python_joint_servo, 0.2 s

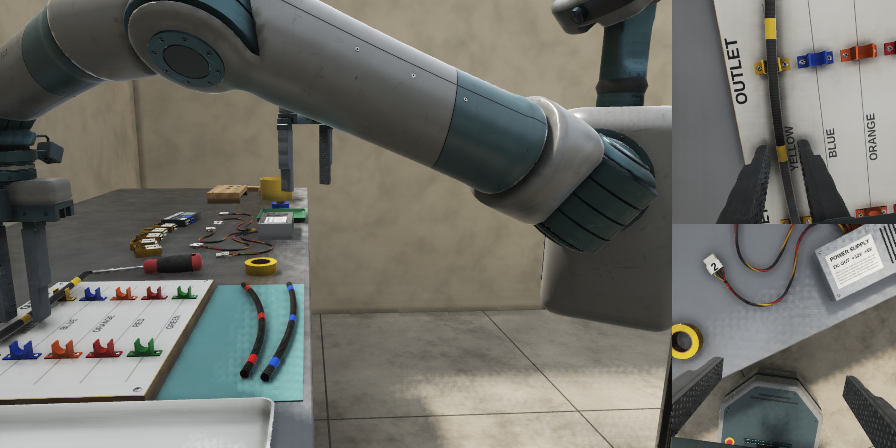R joints 107 11 -82 82 -75 103 -106, 603 13 148, 0 0 -100, 0 -100 0, 128. L joints -54 134 34 66 125 -77 -53, 674 547 33, 0 0 -100, -82 -57 0, 30. Torso joints 528. Camera 40 837 263, 50 -84 -20, -86 -51 0
right.servo_j([1.871, 0.199, -1.429, 1.433, -1.302, 1.804, -1.855])
right.gripper.move(0.128)
left.servo_j([-0.939, 2.336, 0.587, 1.144, 2.174, -1.338, -0.917])
left.gripper.move(0.030)
torso.move(0.528)

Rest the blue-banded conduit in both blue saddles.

right.servo_j([1.872, 0.200, -1.429, 1.435, -1.302, 1.803, -1.853])
left.servo_j([-0.826, 2.315, 0.571, 1.258, 2.153, -1.371, -0.853])
